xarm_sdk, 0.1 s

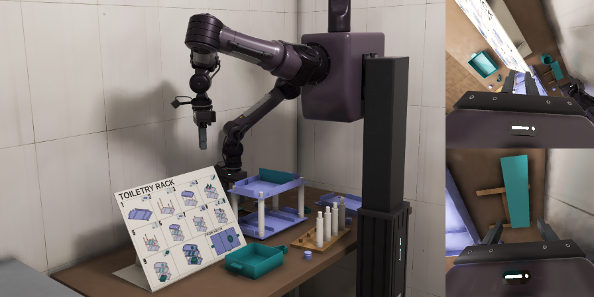R 531 -52 58, 0 0 -100, 99 -11 0, 75. L 416 269 351, 0 0 -100, 74 -67 0, 22. Base. Camera -679 1547 685, 61 -77 -20, -79 -62 -3
right.set_servo_cartesian([531.1, -52.5, 58.5, -179.9, 0.2, 83.9])
right.set_gripper_position(577)
left.set_servo_cartesian([415.5, 269.0, 350.6, 179.9, 0.1, 47.7])
left.set_gripper_position(168)
base.move(0.0, 0.0, 0.0)

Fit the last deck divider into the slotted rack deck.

right.set_servo_cartesian([530.9, -52.3, 56.5, -179.9, 0.2, 83.9])
left.set_servo_cartesian([415.3, 269.3, 350.6, 179.9, 0.1, 47.7])
base.move(0.0, -0.1, 0.0)
